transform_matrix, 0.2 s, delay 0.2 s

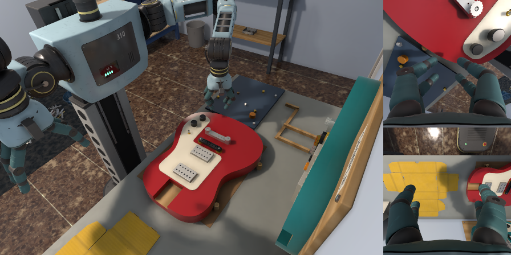R 354 -361 321, 0 0 -100, 0 100 0, 112, tips 19 -66 131, 19 66 131, -19 66 131, -19 -66 131. L 397 187 96, 0 0 -100, -80 -60 0, 35, tips 18 26 131, 19 -25 131, -19 -25 131, -19 24 131. Base. Camera 776 -415 684, -47 53 -71, 80 60 -7
right matrix: -1.000 0.000 -0.001 0.354 0.000 1.000 0.002 -0.361 0.001 0.002 -1.000 0.321; gripper: 0.112; thumb: 0.019 -0.066 0.131; index: 0.019 0.066 0.131; middle: -0.019 0.066 0.131; ring: -0.019 -0.066 0.131
left matrix: 0.601 -0.799 -0.004 0.397 -0.799 -0.601 -0.002 0.187 -0.001 0.004 -1.000 0.096; gripper: 0.035; thumb: 0.018 0.026 0.131; index: 0.019 -0.025 0.131; middle: -0.019 -0.025 0.131; ring: -0.019 0.024 0.131
base: 0.000 0.000 0.000

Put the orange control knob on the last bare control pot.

right matrix: -1.000 0.000 -0.001 0.354 0.000 1.000 0.001 -0.361 0.001 0.001 -1.000 0.321
left matrix: 0.820 -0.572 -0.004 0.472 -0.572 -0.820 0.002 0.275 -0.004 0.001 -1.000 0.069; gripper: 0.034; thumb: 0.018 0.025 0.131; ring: -0.019 0.025 0.131
